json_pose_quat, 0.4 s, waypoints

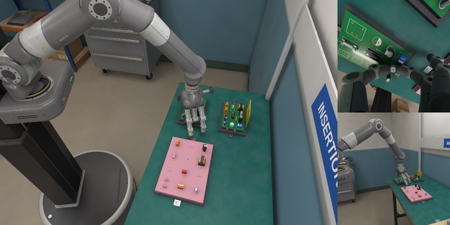R 664 21 33, -2 -2 -100, 17 -99 2, 11, tips 0 -20 157, 30 94 176, 0 14 159, -30 105 172. Camera 539 -675 811, 2 69 -73, 100 -8 -4
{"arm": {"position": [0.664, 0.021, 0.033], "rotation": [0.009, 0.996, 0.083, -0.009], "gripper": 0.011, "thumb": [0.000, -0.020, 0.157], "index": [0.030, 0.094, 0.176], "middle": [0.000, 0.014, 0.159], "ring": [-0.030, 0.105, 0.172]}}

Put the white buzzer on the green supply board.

{"arm": {"position": [0.664, 0.020, 0.027], "gripper": 0.000, "thumb": [0.000, -0.015, 0.154], "middle": [0.000, 0.007, 0.155], "ring": [-0.030, 0.109, 0.169]}}
